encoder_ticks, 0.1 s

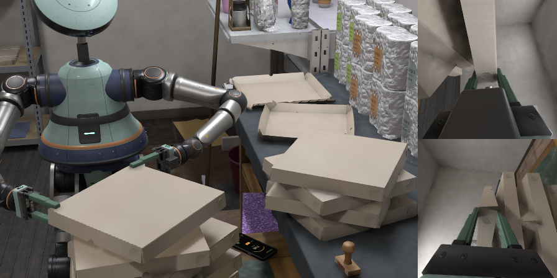R joints 63 18 -49 49 -48 29 9, 736 -60 153, 67 74 0, 0 1 -100, 40. L joints 68 67 -85 108 37 15 129, 538 147 156, 62 -78 1, -1 1 100, 39. Torso joints 215. Camera 2247 164 979, -91 11 -39, 13 99 -3
2764,2254,1496,2602,1503,2379,2152,40,2825,2811,1086,3274,2470,2223,3517,39,215

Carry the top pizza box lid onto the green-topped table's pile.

2748,2242,1522,2562,1513,2403,2104,36,2783,2776,1101,3243,2474,2235,3477,31,215
